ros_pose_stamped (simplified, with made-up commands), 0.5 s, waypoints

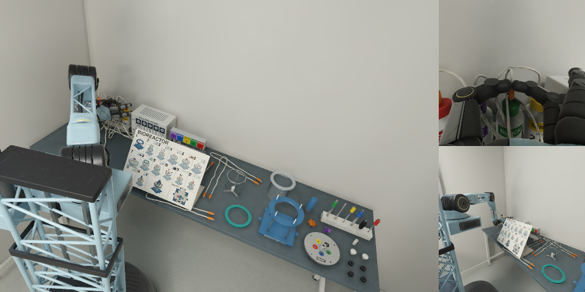R 919 284 978, 94 -32 15, -32 -95 1, 0, tips 0 -13 159, 30 115 165, 0 9 160, -30 114 165. Base. Camera -588 -432 2015, 78 1 -62, 15 -97 17
pose: {position: {x: 0.9190, y: 0.2840, z: 0.9782}, orientation: {x: 0.643, y: -0.101, z: 0.748, w: 0.128}}
gripper: {position: 0.0000}
thumb: {thumb_x: 0.0000, thumb_y: -0.0126, thumb_z: 0.1585}
index: {index_x: 0.0303, index_y: 0.1149, index_z: 0.1649}
middle: {middle_x: 0.0000, middle_y: 0.0094, middle_z: 0.1602}
ring: {ring_x: -0.0303, ring_y: 0.1145, ring_z: 0.1646}
base: {forward: 0.0000, left: 0.0000, turn_left: 0.000}

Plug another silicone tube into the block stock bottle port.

pose: {position: {x: 0.9183, y: 0.2817, z: 0.9713}, orientation: {x: 0.646, y: -0.097, z: 0.746, w: 0.131}}
gripper: {position: 0.0002}
thumb: {thumb_x: 0.0000, thumb_y: -0.0085, thumb_z: 0.1562}
index: {index_x: 0.0303, index_y: 0.1151, index_z: 0.1646}
middle: {middle_x: 0.0000, middle_y: 0.0038, middle_z: 0.1570}
ring: {ring_x: -0.0303, ring_y: 0.1146, ring_z: 0.1646}
base: {forward: 0.0001, left: 0.0000, turn_left: 0.000}
